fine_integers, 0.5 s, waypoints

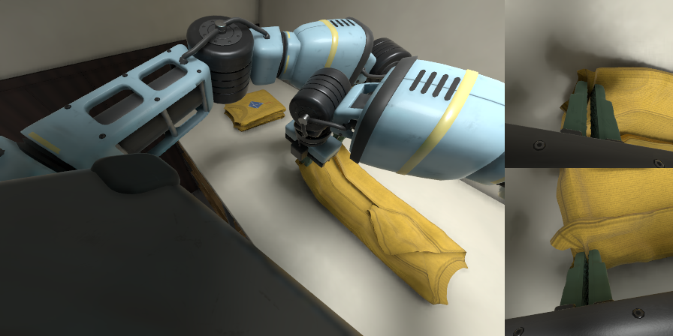R 518 107 79, 29 -3 -96, -25 -97 -5, 3. L 648 72 77, 3 3 -100, -28 -96 -3, 6. Base. Head 38 53. Camera 202 46 426, 48 37 -80, 61 -79 0
51763,10668,7891,-30687,4035,-4585,260,64815,7218,7664,-30816,4342,-412,624,0,0,0,6593,9258

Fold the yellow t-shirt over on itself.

51118,8367,11262,-30415,4138,-5256,0,64146,4814,11173,-30562,4301,-1273,356,14,5,3,6592,9257
